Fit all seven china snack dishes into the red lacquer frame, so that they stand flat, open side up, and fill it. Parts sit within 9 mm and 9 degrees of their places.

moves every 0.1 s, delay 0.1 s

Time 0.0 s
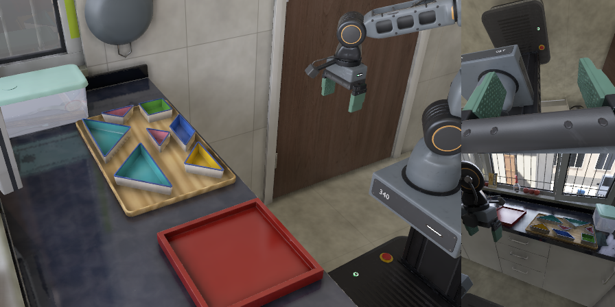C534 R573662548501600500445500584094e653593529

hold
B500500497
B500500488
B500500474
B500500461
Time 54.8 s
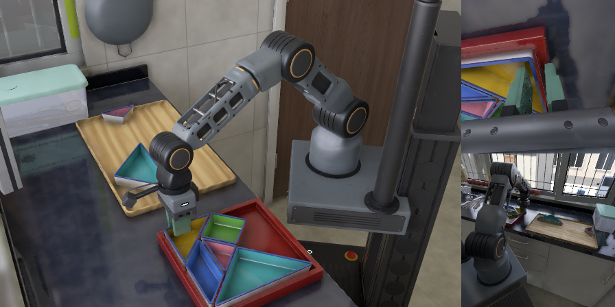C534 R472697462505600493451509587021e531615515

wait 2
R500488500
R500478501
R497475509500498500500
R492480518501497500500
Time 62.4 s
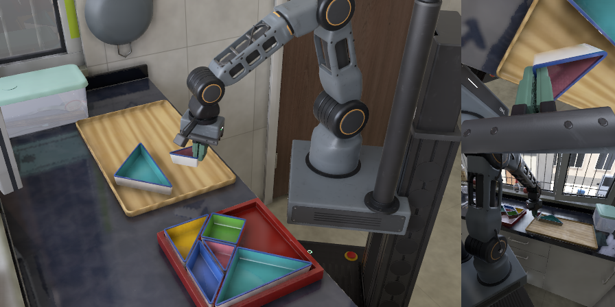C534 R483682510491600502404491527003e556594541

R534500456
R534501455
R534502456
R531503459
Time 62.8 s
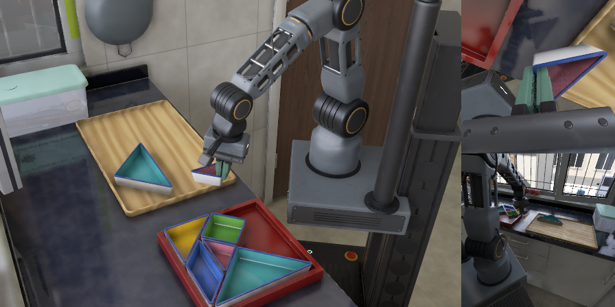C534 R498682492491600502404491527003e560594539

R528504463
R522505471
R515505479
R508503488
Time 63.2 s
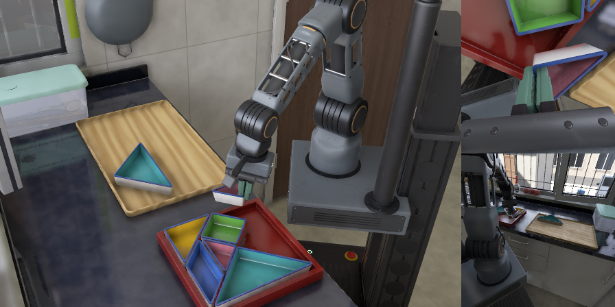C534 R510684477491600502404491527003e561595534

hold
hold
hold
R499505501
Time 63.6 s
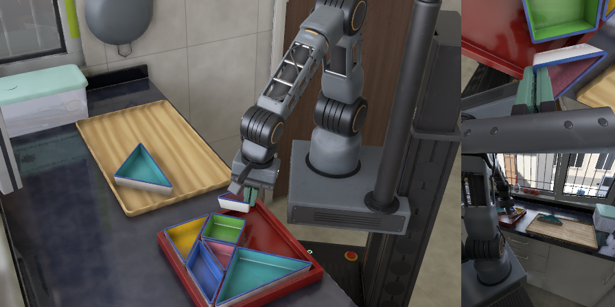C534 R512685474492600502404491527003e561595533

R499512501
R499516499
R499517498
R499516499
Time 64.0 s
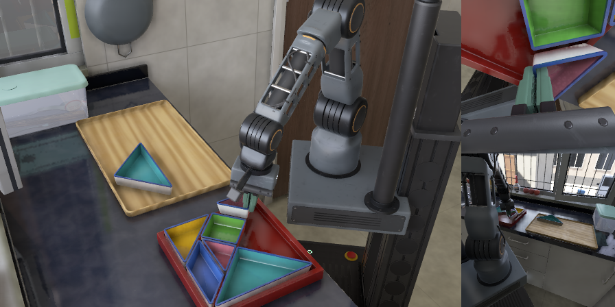C534 R512690474492600502404492527003e560596531

R498514501
R498510501
R498507501500500500518
R499503500
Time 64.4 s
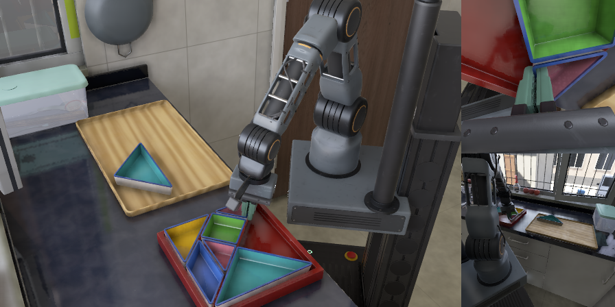C534 R511696474492600502404492527003e557597528

hold
hold
hold
hold
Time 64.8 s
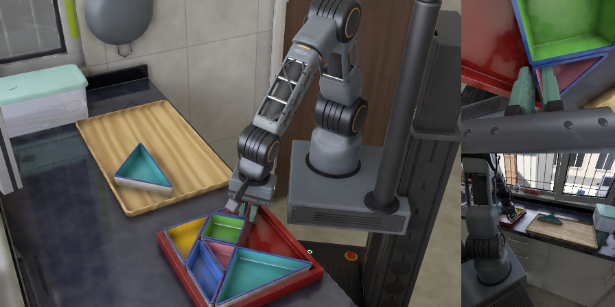C534 R511696474492600502404491527018e557597527

hold
hold
R500490500
R499479501500499500500
R493476506499497500500
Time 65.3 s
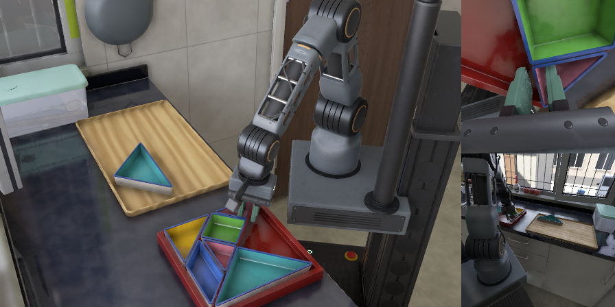C534 R511695474492600502404492527021e557597528

R485481513500494500500
R475485521500491500500
R468487526500488500500
R462491532501486500500
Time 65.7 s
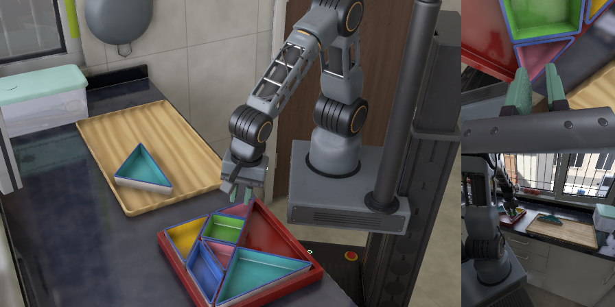C534 R505686479492600501402492518021e559595533

R458495535501485501500
R456499536500484501500
R456500536500483500500
R456501536501483500500
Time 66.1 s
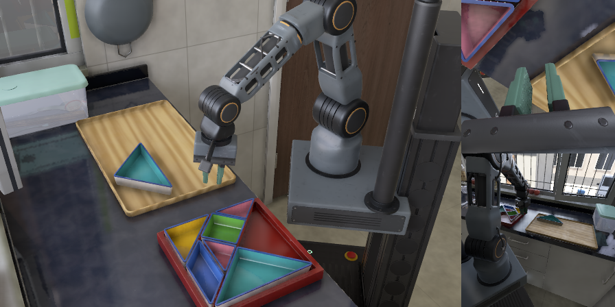C534 R488683493492600499400492497021e554596536

R456502536501484501500
R456503537501484501500
R457504537500484501500
R459506534500485501500
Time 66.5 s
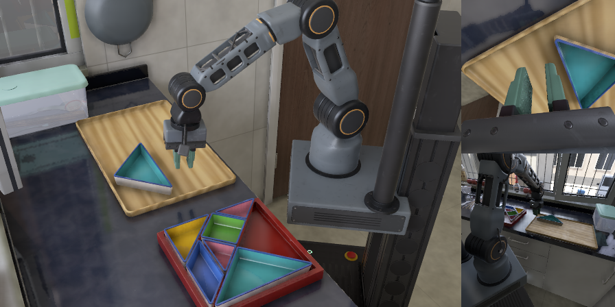C534 R469684508492600497404492473021e544599538

R464508529501486500500
R472509522501489500500
R480510516500493501500
R490506509500496501500
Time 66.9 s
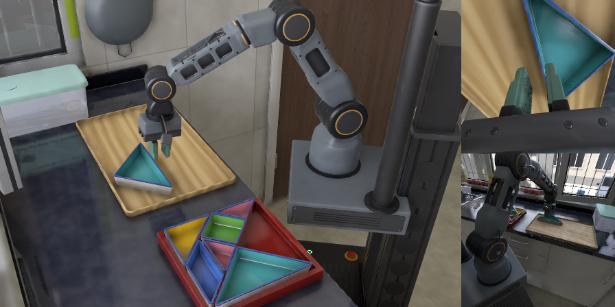C534 R454687521493600496412492454021e533604540

R497503503
hold
hold
R500508499500501500500
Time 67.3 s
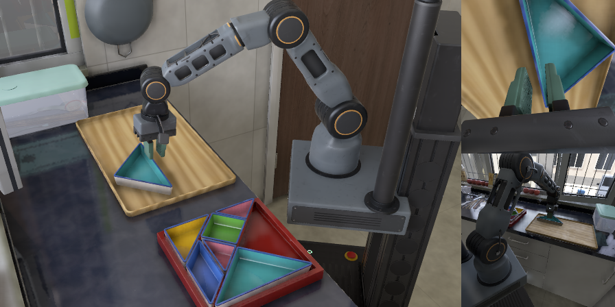C534 R451689523493600495413491451021e531605541

R500517499
R500520500
R500518500
R500513500
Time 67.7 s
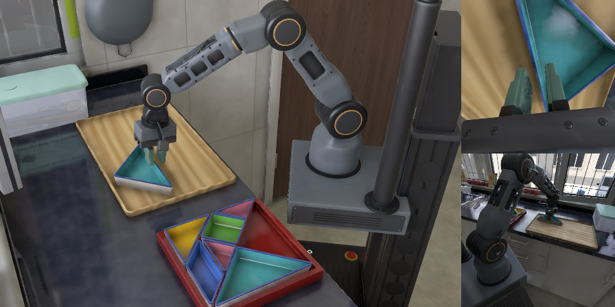C534 R451694523493600495413492451021e529607540

R500510500
hold
hold
R500500500
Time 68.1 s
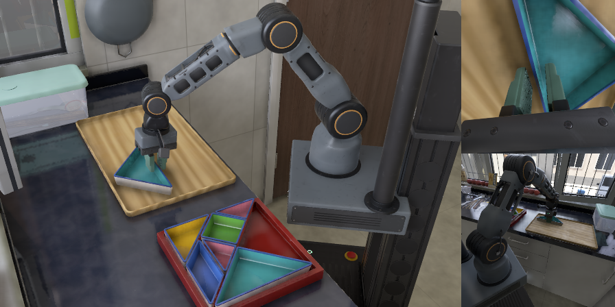C534 R451699523493600495413492451021e527608540

R500500500500500500479
hold
hold
hold
hold
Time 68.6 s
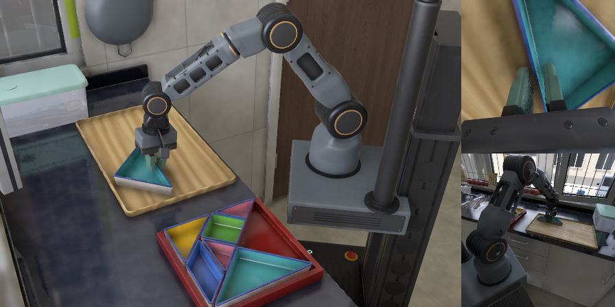C534 R451699523493600495413492451013e528608540

hold
hold
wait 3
R500493500
R500485500
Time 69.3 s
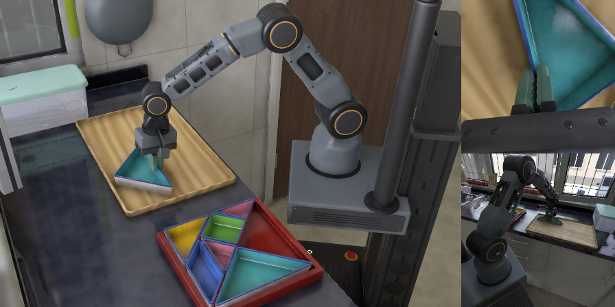C534 R451699523493600495413492451003e528608540

R500476500
R501471499
R507473494
R515479488
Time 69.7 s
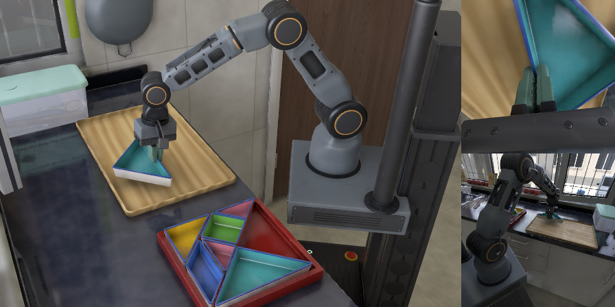C534 R451690523493600495413492451003e531606541

R525486481
R532489475
R539492469
R542495466
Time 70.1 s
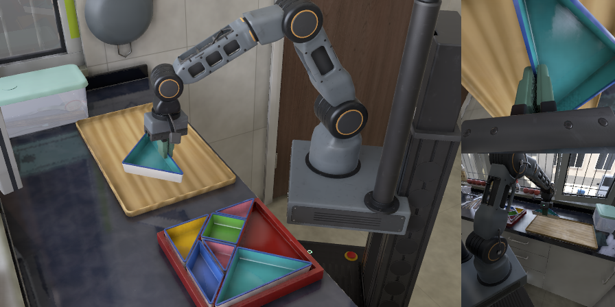C534 R461683515493600496413492451003e540601540

R544497465
R545498464
R544499465
R544500465
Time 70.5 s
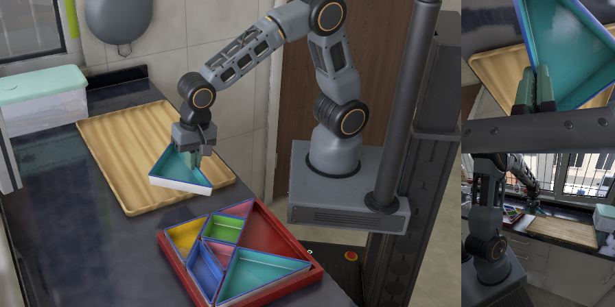C534 R480682500493600496413492451003e551596538

R545500464
R544500464
R544500464
R545500464
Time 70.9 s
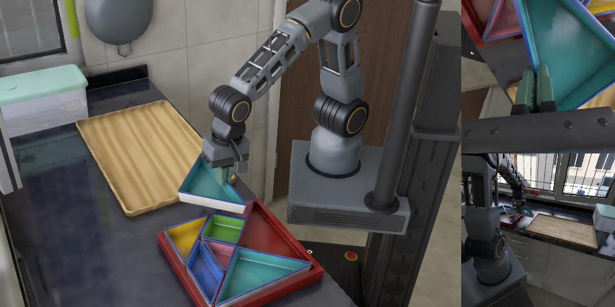C534 R498682486493600496413492451003e559594537

R544501464
R544502465
R541503467
R536503471499499500500
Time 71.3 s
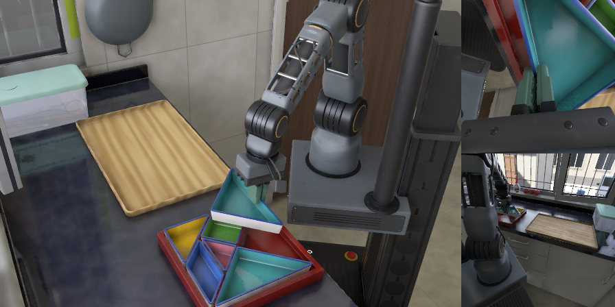C534 R517683471492600496413492451003e564594535

R528504477
R520505483
R511504491
hold
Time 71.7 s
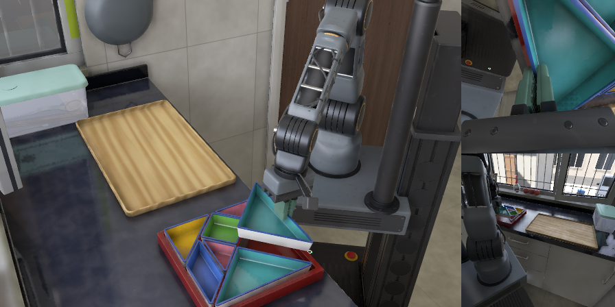C534 R530685461492600496413491451003e565595531

R500499500
hold
R499500500
R499505500
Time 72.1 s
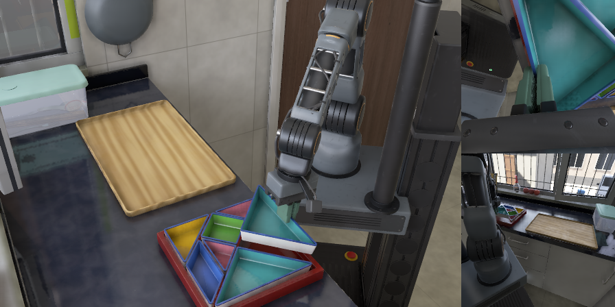C534 R531685460493600495413491451003e565595530

R499510500
R498514499
R497516500
R498516500
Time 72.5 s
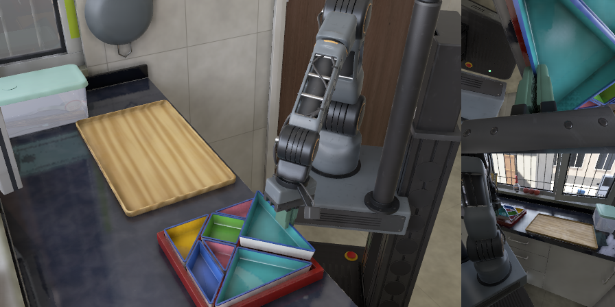C534 R530690460493600495413491451003e564596528

R500514501
R501509501
R501506501500500500518
R500503501
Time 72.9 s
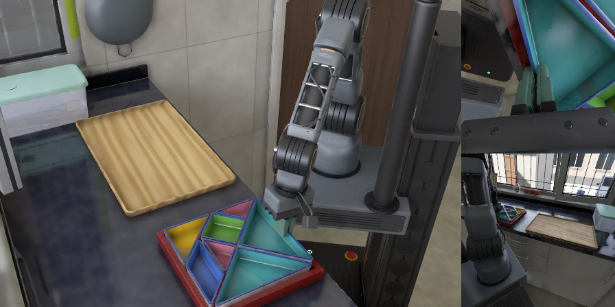C534 R530695460493600495413491451003e563597525

R500501500
hold
hold
hold
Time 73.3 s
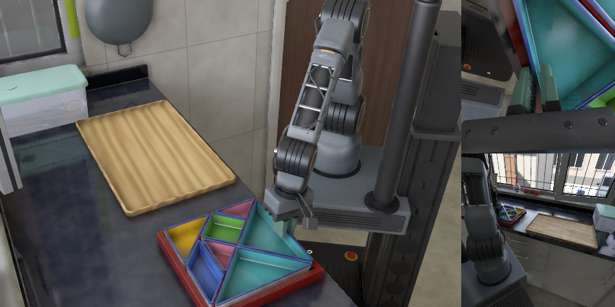C534 R530696460493600496413491451015e563597525

hold
hold
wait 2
R500490501
R501478502
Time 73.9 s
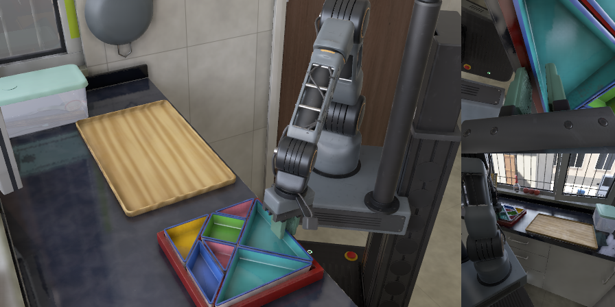C534 R530696460493600496413492451021e563597525

R504465508
R507457515
R511454522
R512457525
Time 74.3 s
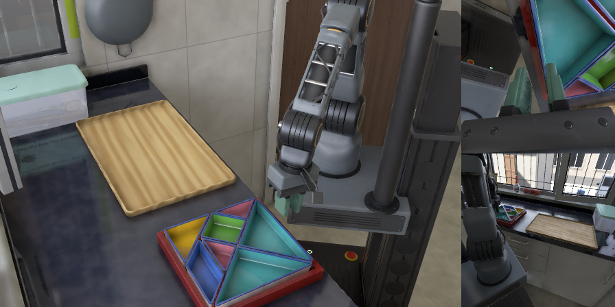C534 R532680465493600495413491451021e567594534

R511464523
R508474517
R505485509
hold
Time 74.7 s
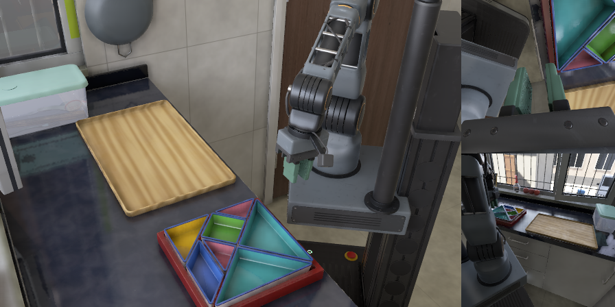C534 R536666473493600495413491451021e573592548

hold
hold
hold
hold
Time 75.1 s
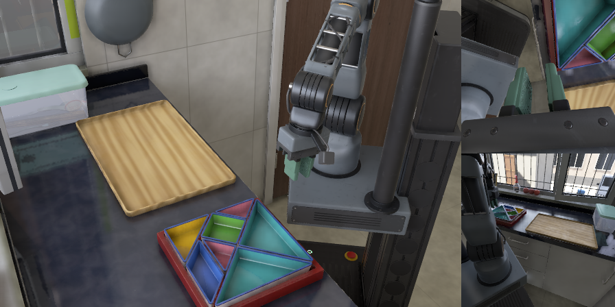C534 R536666473493600496413491451021e574592549

hold
hold
hold
hold
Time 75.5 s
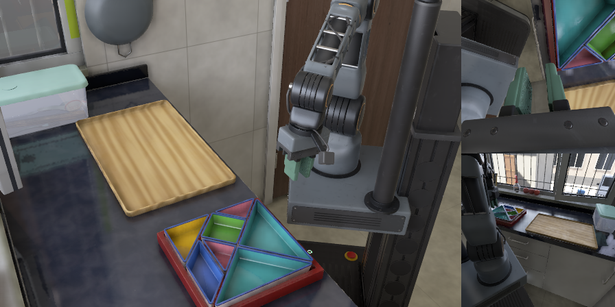C534 R536666473493600496413492451021e574592549

hold
hold
hold
hold
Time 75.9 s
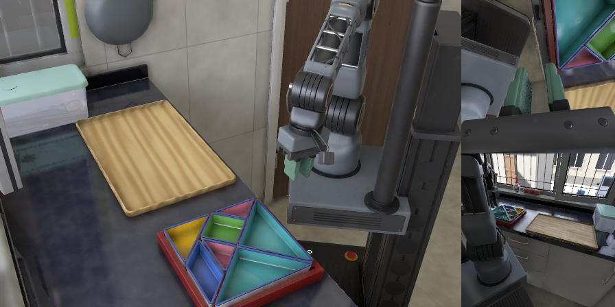C534 R536666473493600496413492451021e574592549

done
